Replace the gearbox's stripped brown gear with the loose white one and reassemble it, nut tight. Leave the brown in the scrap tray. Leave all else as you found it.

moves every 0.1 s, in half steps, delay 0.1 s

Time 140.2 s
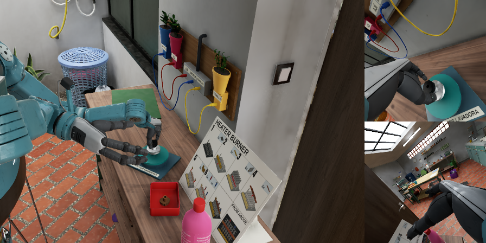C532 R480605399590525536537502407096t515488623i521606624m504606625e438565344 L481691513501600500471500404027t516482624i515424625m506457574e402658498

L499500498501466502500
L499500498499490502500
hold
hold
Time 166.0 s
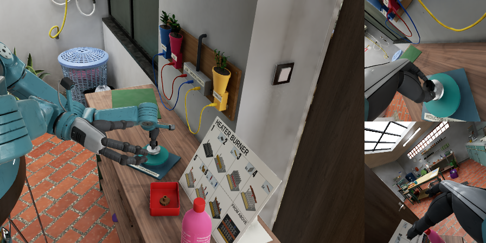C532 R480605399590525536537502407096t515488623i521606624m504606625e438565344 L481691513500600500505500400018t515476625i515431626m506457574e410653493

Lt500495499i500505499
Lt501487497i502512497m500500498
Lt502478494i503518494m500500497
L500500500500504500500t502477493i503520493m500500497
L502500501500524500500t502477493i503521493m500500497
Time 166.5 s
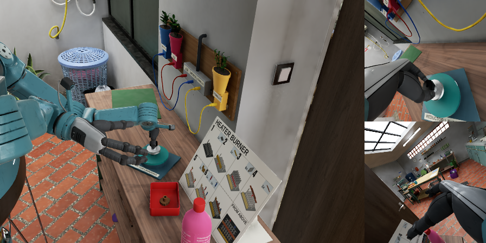C532 R480605399590525536537502407096t515488623i521606624m504606625e438565344 L481691513500600500504500400015t516475624i516434626m506457572e410653493

L501498502500552500500m500500497
L501500502500578500500m500500497
L502500501500596500500m500500497e432516577
L502500501500606500500
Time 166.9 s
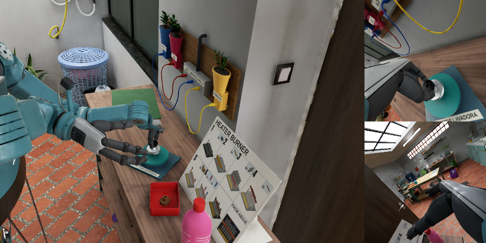C532 R480605399590525536537502407096t515488623i521606624m504606625e438565344 L481691513500600500463500407014t515475624i516434625m506456568e403657499

L502500501500610500500m500500497
L502500501498610499500
L502500499498608499500m500500497
L501500498498608499500
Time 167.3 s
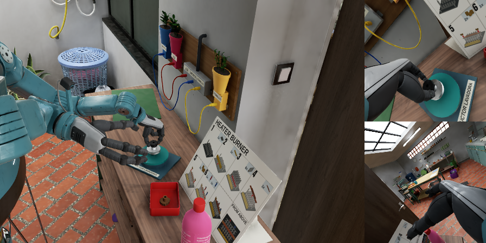C532 R480605399590525536537502407096t515488623i521606624m504606625e438565344 L481691513499600500409499460014t516475624i516434625m506456565e390655517

L501500498498608499500
L500500500498606499500m500499499
L500500500498604499500
L500500500498604499500
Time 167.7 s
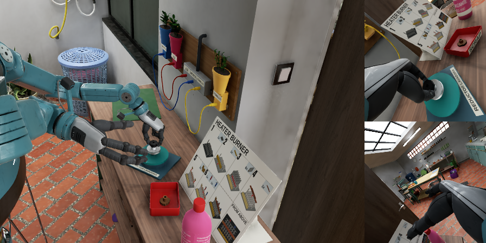C532 R480605399590525536537502407096t515488623i521606624m504606625e438565344 L481692512499600501406499534015t516474624i516434626m506456563e388646530

L501500498498606499500
L501500498498608499500
L501500498500608500500
L499500498500592500500
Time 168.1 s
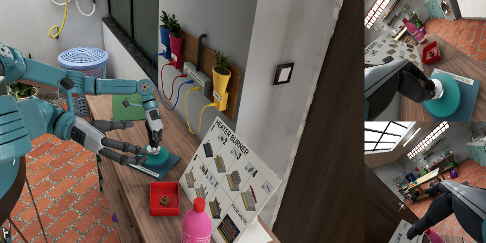C532 R480605399590525536537502407096t515488623i521606624m504606625e438565344 L481692512500600500455500590015t516474624i516434626m506455563e401638528

L499500498500572500500
L499500498502556501500
L499498498501534502500
hold
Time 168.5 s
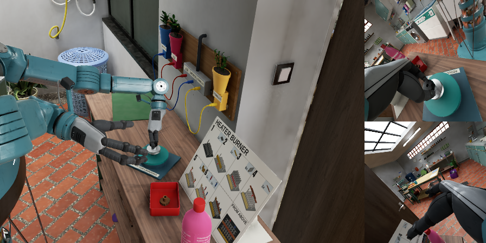C532 R480605399590525536537502407096t515488623i521606624m504606625e438565344 L481691512501600499502501600015t517474624i516434626m506455563e419628517

hold
hold
Lt500479494i502520493
L500500500500498500500t500490498i501510498
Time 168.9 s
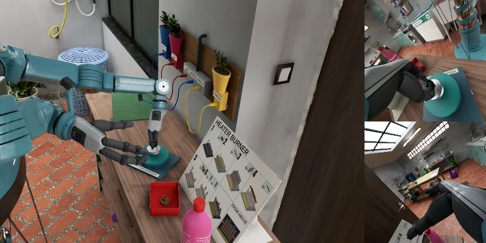C532 R480605399590525536537502407096t515488623i521606624m504606625e438565344 L481691512500600500505500600015t516475624i515434625m506455563e423626514

L500500500500494500500t501500500i501500500
L500500500500484500500t501501500i501499500
L500500500500470500500t500501500i500498500
L500502500500444500500t501501500i500498500
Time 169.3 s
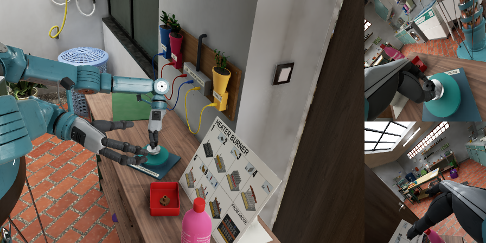C532 R480605399590525536537502407096t515488623i521606624m504606625e438565344 L481691512500600500497500600018t516477625i516432626m506455563e420628517

L500500500500422500500t501502500i500497500
L499498502500412500500t501507500i500493500m500501505
L500498500499410498500t500507500m500501506
L500500500499410498500t499504500m500500506
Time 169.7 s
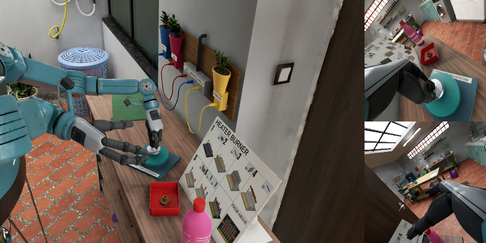C532 R480605399590525536537502407096t515488623i521606624m504606625e438565344 L481691512499600501445499584025t516481625i516427626m506456565e403638527

L500500500498410499500t499500500m500500506
L502500501498410499500m500500505
L500500500498412499500m500500504
L501500498498420499500
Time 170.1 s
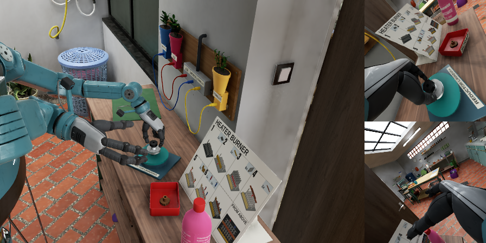C532 R480605399590525536537502407096t515488623i521606624m504606625e438565344 L481691512500600500406500534028t515483625i515424626m506457573e389643532

L500500500500434500500
L501500502500460500500
hold
L500500500
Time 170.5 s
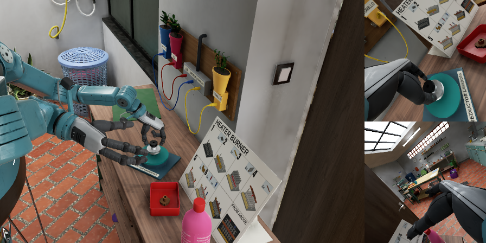C532 R480605399590525536537502407096t515488623i521606624m504606625e438565344 L481691513500600500400500495028t515483625i516424626m506456574e387648529

hold
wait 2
Lt500496500i500504500
Lt500494500i500506500
Li500506500
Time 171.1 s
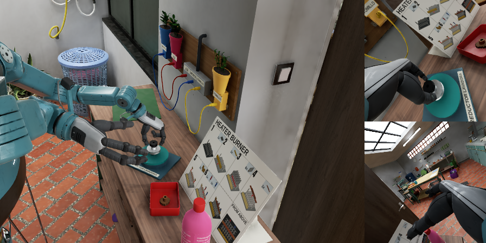C532 R480605399590525536537502407096t515488623i521606624m504606625e438565344 L481691512500600500400500495025t515481625i516426626m506456574e387648529

Lt500495500i500506500
Lt500495500i500506500
Lt500500499i500507500
Lt500498499i500503499
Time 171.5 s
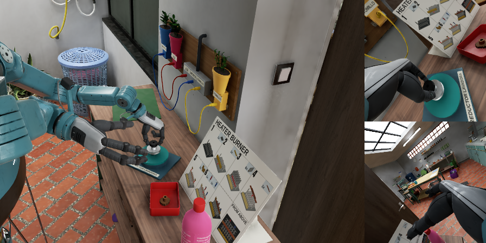C532 R480605399590525536537502407096t515488623i521606624m504606625e438565344 L481691512500600500400500495017t515477625i516433626m506456574e387648529

Lt501490498i501510497m500500499
Lt501481496i502516495m500500497
Lt502477494i503521493
L500500500500504500500m500500497
L500500500500526500500t502478494i503521493m500500497
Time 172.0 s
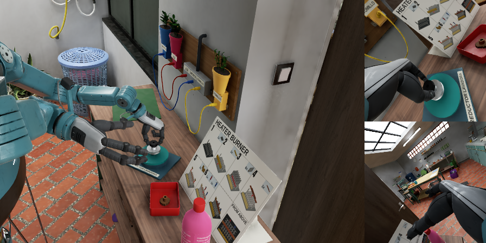C532 R480605399590525536537502407096t515488623i521606624m504606625e438565344 L481691512500600500400500496015t515475624i516434626m506456571e387648529

L500500500500554500500m500500497
L500500500500578500500m500500497
L500502500500594500500
L500502500500602500500m500500497
